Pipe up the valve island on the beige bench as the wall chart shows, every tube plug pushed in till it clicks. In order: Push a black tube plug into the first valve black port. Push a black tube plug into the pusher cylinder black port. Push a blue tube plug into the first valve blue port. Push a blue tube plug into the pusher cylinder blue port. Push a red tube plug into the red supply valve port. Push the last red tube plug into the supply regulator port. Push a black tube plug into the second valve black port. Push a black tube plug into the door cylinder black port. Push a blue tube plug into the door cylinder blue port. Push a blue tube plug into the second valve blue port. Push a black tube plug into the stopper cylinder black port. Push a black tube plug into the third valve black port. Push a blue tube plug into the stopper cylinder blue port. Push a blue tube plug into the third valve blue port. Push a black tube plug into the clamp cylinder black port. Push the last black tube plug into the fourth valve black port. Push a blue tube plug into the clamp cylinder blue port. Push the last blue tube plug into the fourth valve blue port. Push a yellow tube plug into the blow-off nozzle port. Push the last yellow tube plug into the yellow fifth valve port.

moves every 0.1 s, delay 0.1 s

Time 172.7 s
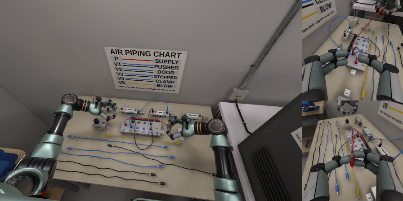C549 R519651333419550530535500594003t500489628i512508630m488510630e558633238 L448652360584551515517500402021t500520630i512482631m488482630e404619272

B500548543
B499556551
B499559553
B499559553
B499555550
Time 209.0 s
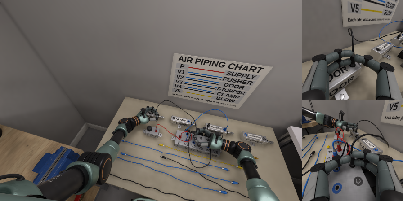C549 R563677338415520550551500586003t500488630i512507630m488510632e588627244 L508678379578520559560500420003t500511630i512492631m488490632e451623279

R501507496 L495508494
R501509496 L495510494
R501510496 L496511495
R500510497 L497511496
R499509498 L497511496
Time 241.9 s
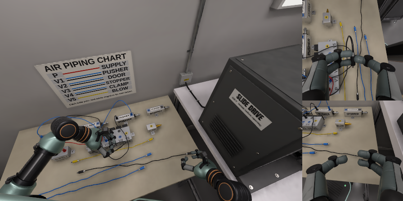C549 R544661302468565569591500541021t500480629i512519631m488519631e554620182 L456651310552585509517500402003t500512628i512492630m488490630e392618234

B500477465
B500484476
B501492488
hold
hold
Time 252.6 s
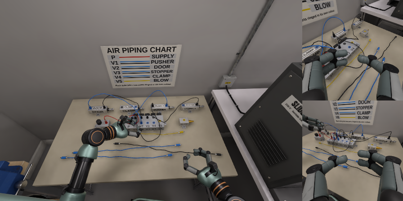C549 R545651302461531587591500541021t500480629i512519631m488519631e567613174 L482652338566551555564499423021t500519629i512481631m488481631e434633228

B486514536
B492509523
B498503509
hold
hold
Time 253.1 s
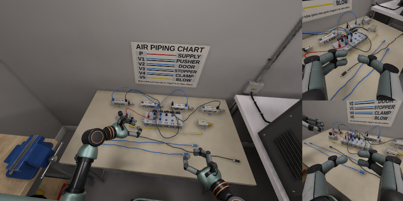C549 R545651302461530587591500541021t500480629i512519631m488519631e567613175 L482652338566551555564499423021t500519629i512481631m488481631e434633229

hold
hold
hold
hold
hold
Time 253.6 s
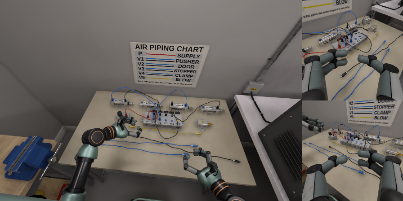C549 R544651302461530587591500541021t500480629i512519631m488519631e566613174 L482652338566551555564499423021t500519629i512481631m488481631e433633228

R501499500499499500500 L499499500
R504498500495497498500 L490498500497504504500
R508496501490495495500 L480496500494507508500
R512495504487492493500 L471495501492510511500
R516495508485491491500 L466496501491512513500
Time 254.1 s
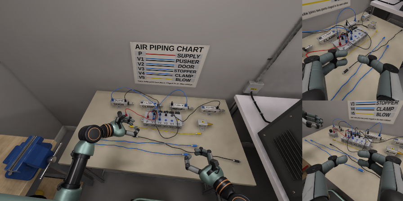C549 R547650302457541581588500547021t500480629i512519631m488519631e582613179 L476651338565559547559499419021t500519629i512481631m488481631e421631236

R520496512484490490500 L463496501491512514500
R526496518483487489500 L460496501491513516500
R529497524483485488500 L457496500491515519500
R528503527484483486500 L456497500492516520500
R522509527485481485500 L453500500493516521500
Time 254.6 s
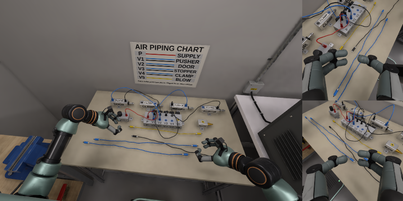C549 R560650311453571552574500567021t500480629i512519631m488519631e608614208 L453649337551584519536499407021t500519629i512481631m488481631e404623254

R511515522486481484500 L453506499495516521500
R504520518487481482500 L454513498496517521500
R499524514488482481500 L457523498497516521500
R495528513489482480500 L462534498498514519500
R493533512490481479500 L469543498500511516500
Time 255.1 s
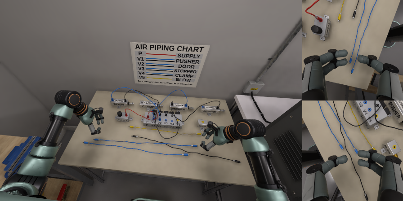C549 R565661322468593517546499589021t500480629i512519631m488519631e579631238 L428658337519598501507500400021t500519629i512481631m488481631e405622260

R492536510492482479500 L477548498501509513500
R493540507494485481500 L484547498501506509500
R495542505496487484500 L490544497501504506500
R498534502498492490500 L496533498501503504500
R499524500500497495500 L499522499
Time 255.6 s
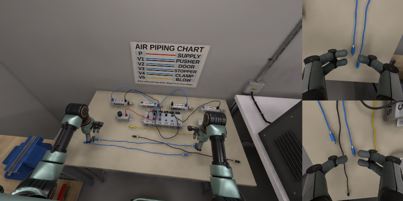C549 R563682326497600500519501598021t500480629i512519631m488519631e557631248 L418682336501600499494499400021t500519629i512481631m488481631e413626257

R500513499501499498500 L501510499
L501503499
hold
hold
hold
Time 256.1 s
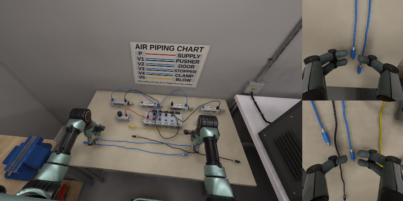C549 R563687327500600500517500598021t500480629i512519631m488519631e556631247 L417687336500600500493500400021t500519629i512481631m488481631e413627257

hold
L502498499
hold
hold
R501500499500499500500 L500500499
R501503497500492500500 L500505497
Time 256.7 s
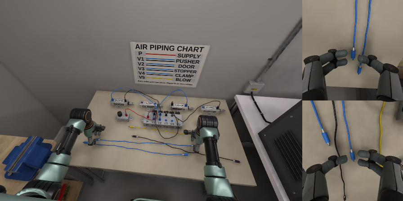C549 R563687327500600500517500599021t500480629i512519631m488519631e556631247 L417687336500600500493500400021t500519629i512481631m488481631e413627257

R502506496500487500500 L501510496
R502508496500491500500 L501512497
R501508498500497500500 L500512499
R500508499 L500510500
R500509499 L500508499
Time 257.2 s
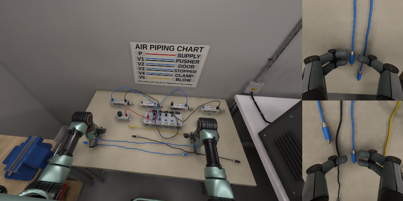C549 R563691326500600500504500600021t500480629i512519631m488519631e556632246 L417693335500600500493500400021t500519629i512481631m488481631e415628256

R500508499 L500504499
R500508499
hold
Lt500500501
hold
hold
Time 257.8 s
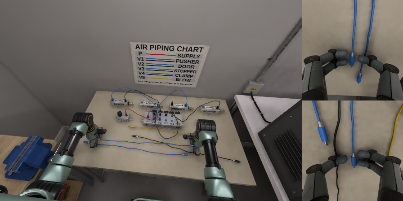C549 R563694326500600500504500600021t500480629i512518630m488518630e556632247 L417694336500600500493500400021t500520629i512482630m488481630e415628257

Rt500504501i500496501m500496501 Lt500496500i500505500m500505500
hold
Ri500495500m500496500 Lt500496500
Rt500503500i500495500m500495500 Lt500497501i500504501m500504501
Rt500503500i500495500m500495500 L501502499t500497501i500504501m500504501
R500503499i500496500 Lt500497501i500504501m500504501
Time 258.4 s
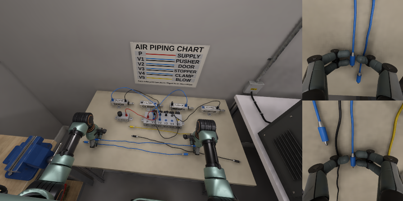C549 R563694326500600500504500600011t500485629i512512630m488513630e556632247 L417694336500600500493500400012t500516629i512487630m488487630e415628257

Rt500503501i500496501m500496501 Lt500496500i500505500m500505500
Rt500499501i500501501m500500501 Lt500501500i500505500m500501500
Rt500506497i500495498m500495498 Lt500500499i500501500
R500503498t500512492i500490494m500490494 Lt500493496i500505497m500506497
Rt500517489i500486492m500486492 Lt500486492i500509494m500511494
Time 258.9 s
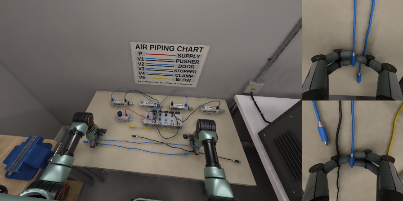C549 R563694326500600500504500600005t500487628i512509630m488510630e556632247 L417694336500600500493500400007t500515629i512492630m488490630e416628257

Lt500482489i500513492m500514492
R499494498t500515491 L501496498t500484490
R497481498499500502500 L503486498500500499500
R493463500500501507500 L506473499500500496500t500485491m500514492
R489447500501504515500t500515490m500486492 L509461498499499493500
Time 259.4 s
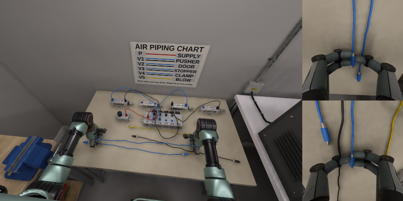C549 R561686326495600500505500600004t500488628i512508630m488509630e557632246 L419688335503600500493500400003t500512628i512492630m488491630e414627255

R488439502502509521500 L512454498499498491500
R489438504504514525500 L514452499500496491500
R487446511505516527500 L516453500500494493500
R482457521506516528500 L517453501500492495500
R477469534508514529500 L520456501500490494500
